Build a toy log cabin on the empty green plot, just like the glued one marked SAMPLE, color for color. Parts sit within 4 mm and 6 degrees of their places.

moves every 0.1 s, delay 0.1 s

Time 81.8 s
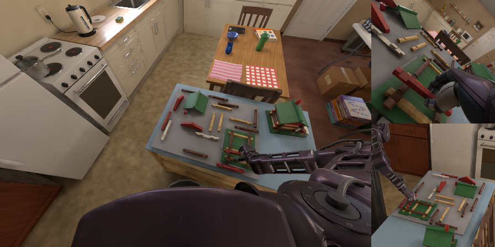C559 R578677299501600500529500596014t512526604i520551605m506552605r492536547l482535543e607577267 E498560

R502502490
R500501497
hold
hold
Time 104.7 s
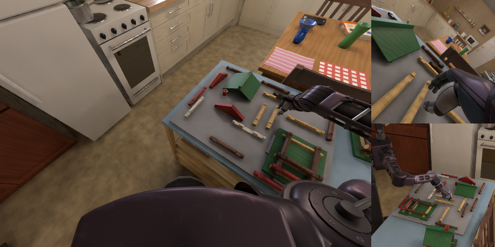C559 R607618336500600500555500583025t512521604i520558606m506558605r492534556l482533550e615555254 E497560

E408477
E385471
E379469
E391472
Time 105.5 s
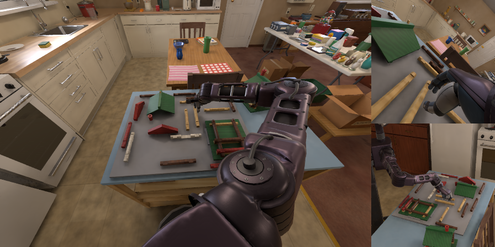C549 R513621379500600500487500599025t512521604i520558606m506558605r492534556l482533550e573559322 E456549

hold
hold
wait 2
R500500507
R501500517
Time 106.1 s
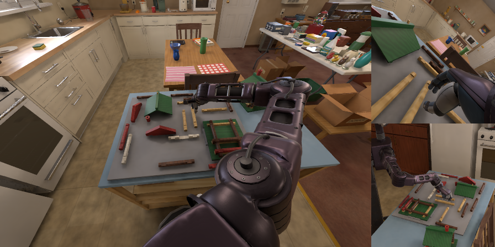C549 R512621379500600500486500599025t512521604i520558606m506558605r492534556l482533550e572559323 E455549

R502499532
R503499545
R503499553
R503500555
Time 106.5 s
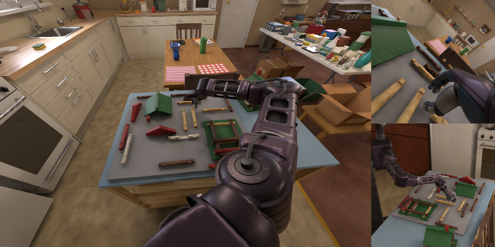C549 R512621391500600499486500599025t512521604i520558606m506558605r492534556l482533550e567561326 E455549

R503499550
R503500544e464507517
R502500532
R501500520
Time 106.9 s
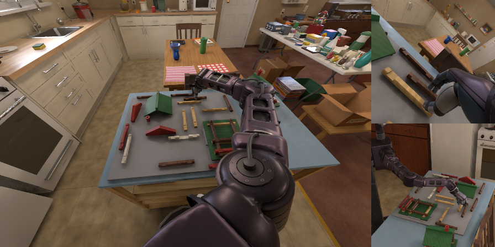C549 R514622411500600499486501599025t512521604i520558606m506558605r492534556l482533550e554566333 E455549

R500500508
R500500502
hold
hold
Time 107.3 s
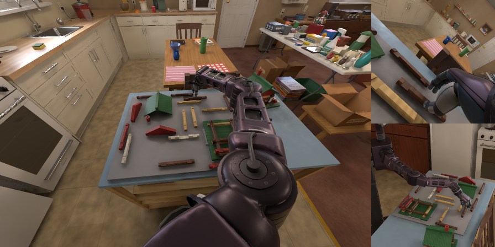C549 R514622417500600500486500599025t512521604i520558606m506558605r492534556l482533550e548566335 E455549

hold
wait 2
R501498498
hold
hold
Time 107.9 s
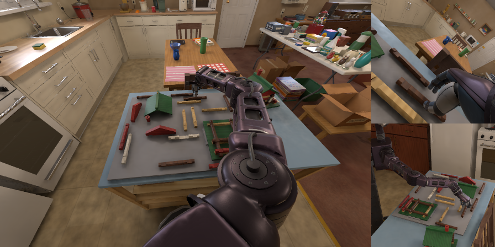C549 R514622417500600500486500599025t512521604i520558606m506558605r492534556l482533550e548566335 E455549

hold
R499504499
R499508499
R499513499
R499515499
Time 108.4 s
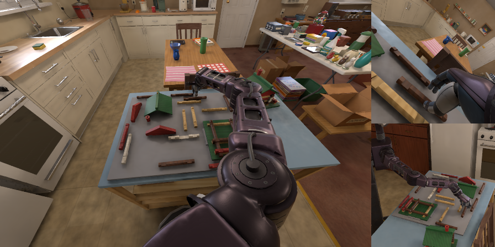C549 R514624417500600500486500599025t512521604i520558606m506558605r492534556l482533550e548567335 E455549

R499515498
R499511498
R500506498
hold
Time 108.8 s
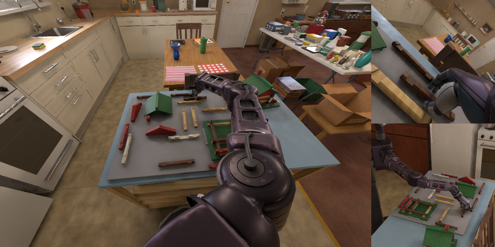C549 R514630417500600500486500599025t512521604i520558606m506558605r492534556l482533550e546569335 E455549

hold
Rt500505501i500494500m500495500
Rt500509501
Rt500504500i500494500m500495500
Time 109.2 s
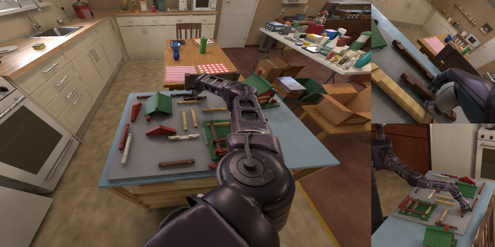C549 R514630417500600500486500599020t512523605i520555606m506556605r492534556l482533550e546570335 E455549

Rt500503500i500494500m500495500
Rt501505498i499497499m500499499
Rt501512497i499496498m500498498r500500499l500500499
Rt502517495i499495498m499496498r500500497l501500498
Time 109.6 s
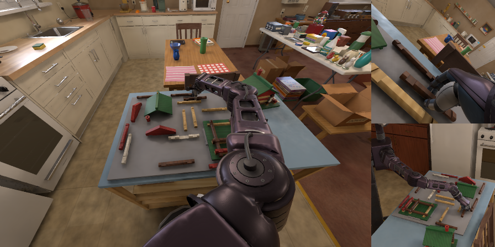C549 R514630417500600500486500599015t512525605i520552606m506553605r492534556l482533550e546570335 E455549

Rt502516495i499493498m499494498
R499498499l501501498
R500491499i499491497m500493497r500500498l501500498
R501482496t502513496r500500498l500500498
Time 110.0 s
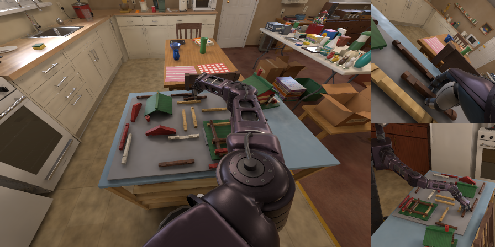C549 R514630417500600500486500599014t512528604i520553606m505554605r492534553l483533547e546570335 E455549

R507477485
R515477472r500500498l500500498
R522482459500501500500
R526489452
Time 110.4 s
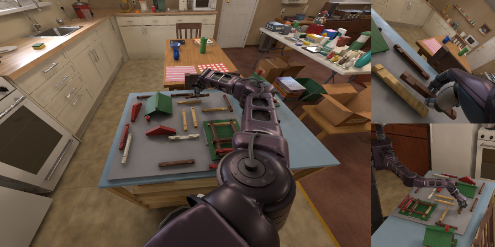C549 R518621410500600501486499599013t512527605i521553605m506553605r492534550l482533545e556565332 E455549

R527495449499501500500r500501498l500501499
R528498449499501500500
R527499448499501501500
R527500448499501501500
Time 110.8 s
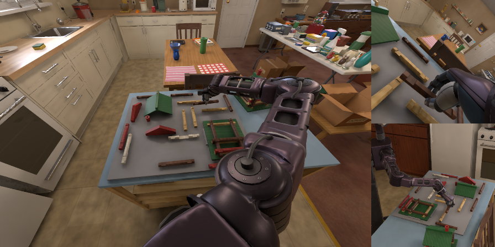C549 R529619390500600501488499599013t512527605i521553605m506553605r492534548l482534544e575557321 E455549

R527500449499502500500r500501499l500501499e529478465
R527500450e526481464
R524500454
R521501460499501501500
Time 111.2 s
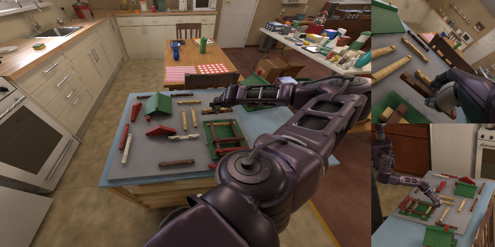C549 R541619370500600501490499599013t512527605i521553605m506553605r492535548l482535543e587548306 E455549

R515503471
R510504481
R504503491
hold
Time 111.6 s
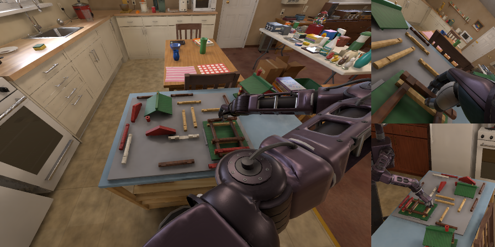C549 R547621360499600501491499600013t512527605i521553605m506553605r492535547l482535543e592543297 E455549

R499500499
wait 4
R499500501
hold
hold
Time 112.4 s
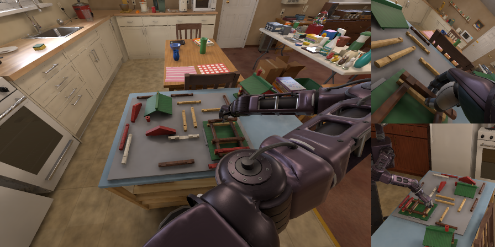C549 R547621359499600500491500600013t512527605i521553605m506553605r492535547l482535543e592543296 E455549

hold
R498504499499501499500
R498508499498502499500
R499509500498502499500
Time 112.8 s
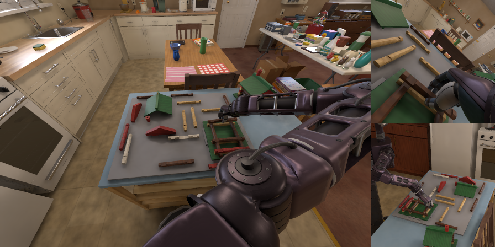C549 R547622359500600499492501600013t512527605i521553605m506553605r492535547l482535543e592543297 E455549

R499507500
R499505499500501500500
R499503499
R499502500500501500500
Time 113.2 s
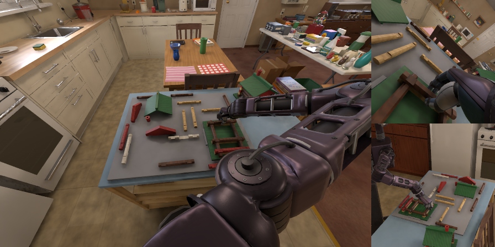C549 R547625359500600498494502600013t512527605i521553605m506553605r492535547l482535543e591545299 E455549

hold
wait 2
Rt501507498i499496499m500497499
Rt500499500i500499500m500499500
Rt500498500i500502500m500502500
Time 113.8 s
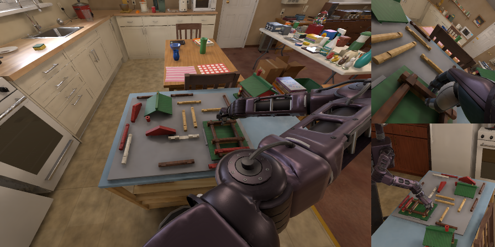C549 R547625359500600498494502600014t512526605i521553606m506554605r492535547l482535543e591545299 E455549

Rt500497500i500504500m500504500
Rt500494500i500507500m500507500r500500501l500500501
Ri500504500m500504500r500500503l501498502
Rt501497500i499502500m500501500r500499503l500498504
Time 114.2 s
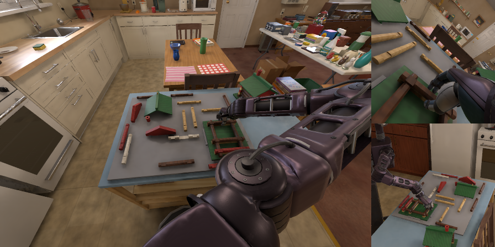C549 R547625359500600498494502600025t512521605i521558606m506559605r492535548l482535543e591545299 E455549

Rr500499505l500499503
R499495499
R499487499r500500504l500501503
R493481505r500500502
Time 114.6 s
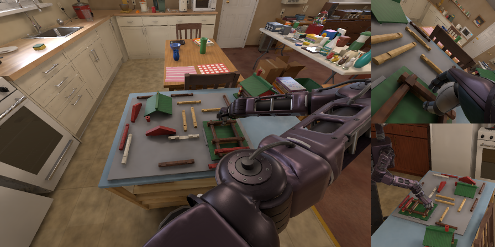C549 R547624359500600498494502600027t513520605i520559606m506559605r492534553l482533547e591545299 E455549

R483479517l500500501
R473483529500499500500r500500501l501499502
R466490537
R463496540501499500500l500500501
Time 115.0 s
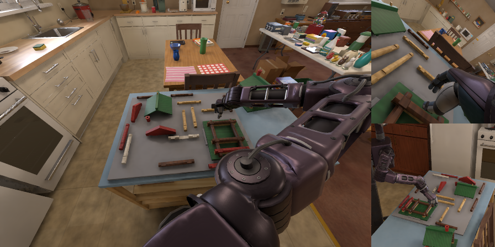C549 R541617366500600498494502600027t513520605i520559606m506559605r492534555l482533549e589545303 E455549

R461498541501499500500
R462499541501499500500
R462499541502499500500
R462500542502499500500
